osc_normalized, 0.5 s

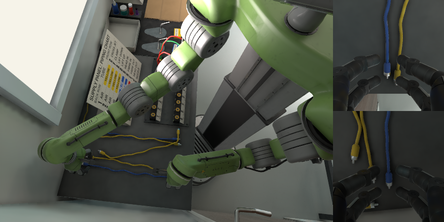R 648 -188 866, -4 4 -100, 72 69 0, 21, tips 18 -19 146, 18 18 146, -18 18 146, -18 -19 146. L 363 74 865, 4 -3 -100, -67 -74 0, 22, tips 18 19 147, 18 -19 146, -18 -19 147, -18 19 147. Base. Camera 453 107 1776, -24 -30 -92, -82 57 3

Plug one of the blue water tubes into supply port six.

[0.015, 0.005, -0.320, 0.010, 0.001, 0.027, 0.66, 0.000, 0.000, 0.000, 0.000, 0.000, 0.000, 0.000, 0.000, 0.000, 0.000, 0.000, 0.000, 0.013, 0.033, -0.311, 0.001, 0.008, 0.036, 0.79, 0.000, -0.016, 0.000, 0.000, 0.017, 0.003, 0.000, 0.019, 0.000, 0.000, -0.015, -0.004, 0.000, 0.000, 0.000]
